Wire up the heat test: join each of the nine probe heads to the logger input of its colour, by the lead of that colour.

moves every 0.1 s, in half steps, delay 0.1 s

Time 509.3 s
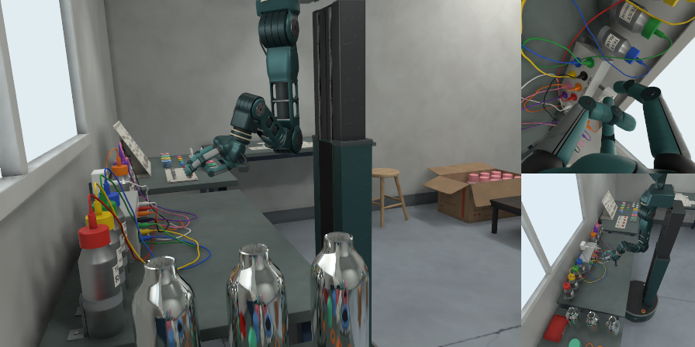C512 R454555529414546478455411489027t500530607i516509652m484509652e522544592

done
